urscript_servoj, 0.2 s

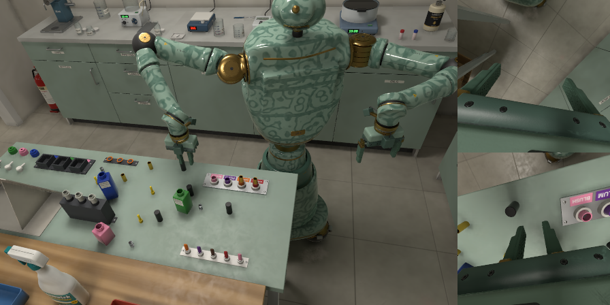R joints 41 119 -64 136 105 -64 63, 233 -460 86, 0 0 -100, 36 93 0, 30. L joints 97 51 -91 124 123 -108 107, 399 198 133, 0 0 -100, 0 100 0, 110. Torso joints 322. Base. Camera 1125 -323 952, -72 2 -69, 12 99 -9
servoj([0.7117, 2.0713, -1.1238, 2.3767, 1.8342, -1.1136, 1.0928]) # right
rq_move(185) # right
servoj([1.6912, 0.8887, -1.5919, 2.1635, 2.1488, -1.8808, 1.8758]) # left
rq_move(0) # left
set_torso([0.322])
set_base([0.000, 0.000, 0.0000])

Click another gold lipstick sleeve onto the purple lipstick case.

servoj([0.7591, 2.1536, -1.2650, 2.2690, 1.8901, -1.0228, 0.8195]) # right
servoj([1.6912, 0.8880, -1.5924, 2.1636, 2.1481, -1.8811, 1.8769]) # left
set_base([0.000, 0.000, -0.0001])
